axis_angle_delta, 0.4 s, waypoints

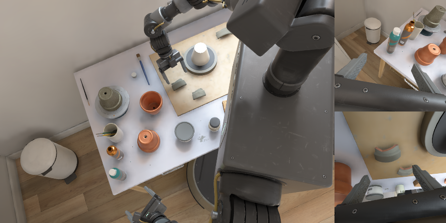R 378 -322 95, -36 33 -87, -67 -74 0, 95. L 383 285 213, 71 -34 -61, -42 -91 0, 100. Base. Camera 161 253 1212, 18 -32 -93, -97 -23 -11

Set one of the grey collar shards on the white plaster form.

right position: 0.0 -0.3 -3.1; rotation: 0.35 0.35 -0.87 9.2
left position: 0.0 0.0 0.0
base: 0.0 0.0 0.0
